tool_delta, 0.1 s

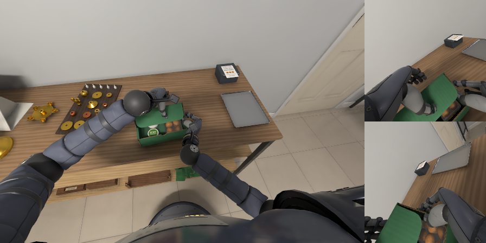R 11 547 418, -54 22 81, 84 23 50, 0, tips 13 37 124, 24 49 125, 6 53 125, -10 43 56, -22 41 51. L -67 483 413, 22 97 14, -3 15 -99, 70, tips 16 -3 124, 21 -88 126, 4 -88 125, -13 -89 122, -27 -90 108. Base. Head -10 55. Camera 1463, 0 82 57, 100 0 0

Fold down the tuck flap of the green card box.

R501499499501500500500t506521492i497492497m499490495r500500500l500500500 L497498507502500501499t498499500i500500500m500500500r500500500l500500500 B500500500
